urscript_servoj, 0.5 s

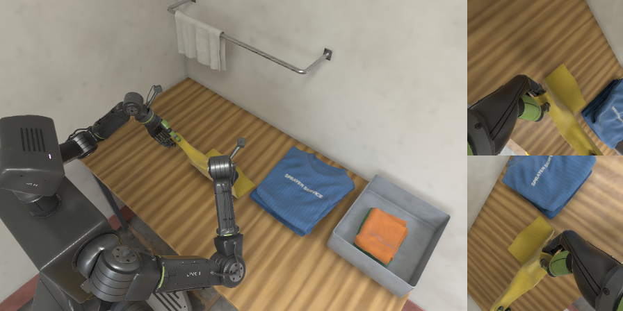R joints 47 27 -30 110 52 -102 134, 516 -88 1022, 23 82 -52, 32 -57 -75, 0, tips 13 43 122, 21 56 125, 4 56 124, -13 52 122, -28 54 109. L joints 45 33 -27 110 57 -101 131, 514 130 1016, 21 -82 -53, -30 -57 77, 0, tips 14 -44 121, 21 -58 125, 4 -58 124, -12 -54 122, -28 -56 110. Torso joints 437. Base. Camera 22 -596 1924, 48 43 -76, 66 -75 0
servoj([0.8226, 0.4651, -0.5279, 1.9272, 0.9056, -1.7873, 2.3473]) # right
rq_move(255) # right
set_thumb([0.013, 0.043, 0.122]) # right
set_index([0.021, 0.056, 0.125]) # right
set_middle([0.004, 0.056, 0.124]) # right
set_ring([-0.013, 0.052, 0.122]) # right
set_little([-0.028, 0.054, 0.109]) # right
servoj([0.7928, 0.5672, -0.4734, 1.9142, 0.9991, -1.7667, 2.2801]) # left
rq_move(255) # left
set_thumb([0.014, -0.044, 0.121]) # left
set_index([0.021, -0.058, 0.125]) # left
set_middle([0.004, -0.058, 0.124]) # left
set_ring([-0.012, -0.054, 0.122]) # left
set_little([-0.028, -0.056, 0.110]) # left
set_torso([0.437])
set_base([0.000, 0.000, 0.0000])

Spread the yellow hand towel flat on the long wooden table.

servoj([0.6667, 0.5046, -0.5268, 2.0427, 0.9054, -1.7829, 2.4021]) # right
set_thumb([0.017, 0.056, 0.117]) # right
set_index([0.020, 0.046, 0.121]) # right
set_middle([0.004, 0.051, 0.122]) # right
servoj([0.6305, 0.6125, -0.4685, 2.0312, 0.9968, -1.7515, 2.3316]) # left
set_thumb([0.017, -0.056, 0.117]) # left
set_index([0.021, -0.048, 0.121]) # left
set_middle([0.004, -0.056, 0.123]) # left
set_ring([-0.012, -0.055, 0.122]) # left
